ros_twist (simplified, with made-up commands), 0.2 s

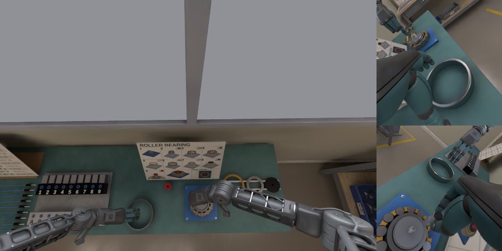R 176 -40 125, 0 0 -100, -18 98 0, 8, tips 15 30 124, 17 61 126, 7 44 64, -10 41 57. L 99 321 98, 0 0 -100, -2 100 0, 96, tips 15 30 113, 21 -123 113, 4 -123 114, -13 -124 111. Base. Head 0 69. Camera 216 0 1031, 36 0 -93, 0 -100 0

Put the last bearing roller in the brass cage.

right_twist: {linear: {x: 0.101, y: 0.002, z: -0.146}, angular: {x: 0.00, y: -0.02, z: 0.17}}
right_gripper: {position: 0.000}
right_thumb: {thumb_x: 0.000, thumb_y: 0.000, thumb_z: 0.000}
right_index: {index_x: 0.000, index_y: 0.000, index_z: 0.000}
right_middle: {middle_x: 0.000, middle_y: 0.005, middle_z: 0.000}
right_ring: {ring_x: 0.000, ring_y: 0.000, ring_z: 0.000}
left_twist: {linear: {x: 0.000, y: 0.000, z: 0.000}, angular: {x: 0.00, y: 0.00, z: 0.00}}
left_gripper: {position: 0.096}
left_thumb: {thumb_x: 0.000, thumb_y: 0.000, thumb_z: 0.000}
left_index: {index_x: 0.000, index_y: 0.000, index_z: 0.000}
left_middle: {middle_x: 0.000, middle_y: 0.000, middle_z: 0.000}
left_ring: {ring_x: 0.000, ring_y: 0.000, ring_z: 0.000}
cmd_vel: {linear: {x: 0.000, y: 0.000}, angular: {z: 0.00}}
head: {pan: 0.00, tilt: 0.00}
